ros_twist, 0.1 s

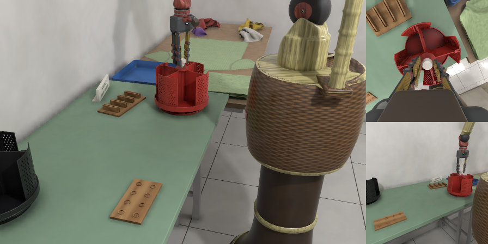R 452 -272 216, 0 0 -100, -70 -71 0, 37. Base. Camera 376 1228 699, 4 -89 -46, -100 -5 1

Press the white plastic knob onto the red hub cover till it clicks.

twist: {linear: {x: 0.000, y: 0.000, z: 0.000}, angular: {x: 0.00, y: 0.00, z: 0.00}}
gripper: {position: 0.047}
cmd_vel: {linear: {x: 0.000, y: 0.000}, angular: {z: 0.00}}
